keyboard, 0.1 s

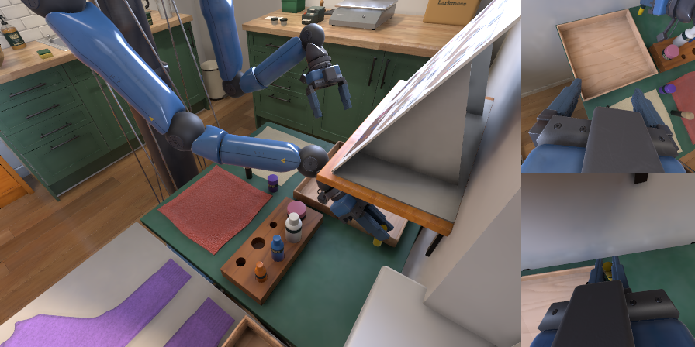R 239 521 355, 67 53 -51, -61 1 -80, 17. L 191 425 735, 24 76 -60, -93 0 -37, 94. Base. Camera 608, -5 68 74, 100 7 0

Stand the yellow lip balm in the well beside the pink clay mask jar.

R> a16 r8 w12 x7
